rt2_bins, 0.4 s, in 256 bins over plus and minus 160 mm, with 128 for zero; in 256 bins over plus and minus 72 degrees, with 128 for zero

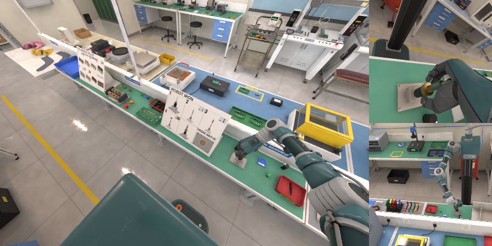R 524 -84 92, 0 2 -100, -83 55 1, 33, tips 15 23 124, 23 71 126, 6 71 126, -10 40 66, -21 39 60. Base. Camera 117 38 755, 49 34 -80, 56 -83 0

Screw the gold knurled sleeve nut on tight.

0 128 128 129 128 128 212 167 128 128 128 128 128 128 128 128 128 128 128 128 128 128 128 128 128 128
